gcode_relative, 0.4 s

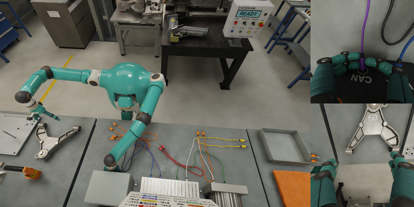R 343 -502 1083, -1 0 -100, 0 -100 0, 126, tips 0 -75 146, 12 74 147, -12 74 147. L 607 -24 866, 9 -13 -99, 2 99 -13, 9, tips 0 14 128, 12 -12 130, -12 -12 130. Base. Camera 814 285 1972, -59 -5 -80, -8 100 0

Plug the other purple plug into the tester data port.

T2 G91 G1 X-3.4 Y2.5 Z3.3 A0.1 B-0.6 C0.4 S16.2
T2 M100 (thumb) 0.0 3.0 0.5
T2 M100 (index) 0.0 -3.2 0.4
T2 M100 (middle) 0.0 -3.4 0.3
